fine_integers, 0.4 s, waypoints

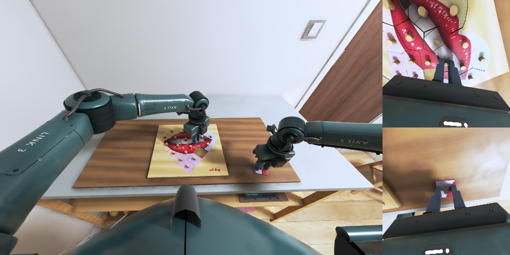R 355 -290 33, 1 0 -100, 4 -100 0, 27. L 495 -38 39, 0 0 -100, 68 -74 0, 11. Base. Camera 111 -2 497, 71 -2 -70, -3 -100 0
35496,-29044,3288,-31394,-607,-94,2655,49535,-3754,3875,-29264,-11400,-9,1072,0,0,0

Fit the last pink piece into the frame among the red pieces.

35500,-29052,3300,-31394,-607,-95,0,49525,-3752,3847,-29259,-11399,-2,2672,-4,-4,0
